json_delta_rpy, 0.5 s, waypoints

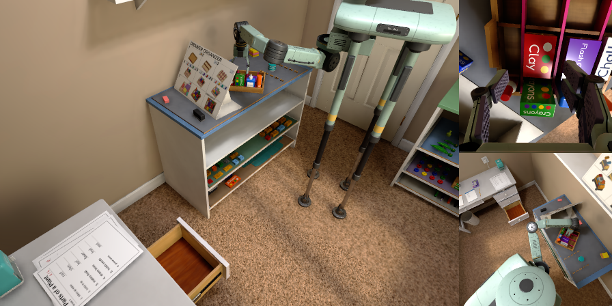R 698 43 863, 0 0 -100, -94 -35 0, 74. Base. Camera 76 1526 1695, 30 -66 -69, -90 -43 1

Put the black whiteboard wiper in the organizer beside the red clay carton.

{"arm": {"position": {"x": 14.4, "y": 86.9, "z": 144.9}, "rotation": {"roll": 0.1, "pitch": 0.3, "yaw": 34.2}, "grip": 0.83}}
